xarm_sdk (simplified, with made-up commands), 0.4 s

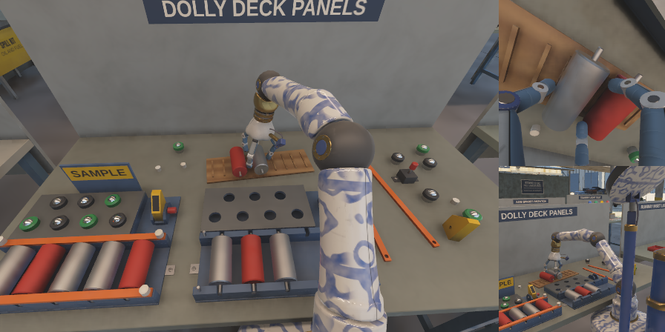R 620 99 899, -2 14 -99, -11 98 15, 80, tips 0 -48 146, 41 24 147, -42 24 147. Base. Camera 23 147 1418, 73 -3 -69, -5 -100 0
arm.set_servo_cartesian([620.1, 99.3, 899.2, 171.6, -0.3, -173.4])
arm.set_gripper_position(478)
arm.move_thumb(0.0, -47.8, 146.4)
arm.move_index(41.4, 24.1, 147.1)
arm.move_middle(-41.6, 24.1, 146.8)
base.move(0.0, 0.0, 0.0)

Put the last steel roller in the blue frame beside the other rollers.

arm.set_servo_cartesian([620.5, 99.7, 885.8, 171.6, -0.2, -173.4])
arm.set_gripper_position(484)
arm.move_thumb(0.0, -47.9, 146.4)
arm.move_index(42.0, 24.5, 147.1)
arm.move_middle(-42.1, 24.5, 146.8)
base.move(-0.1, 0.0, 0.0)
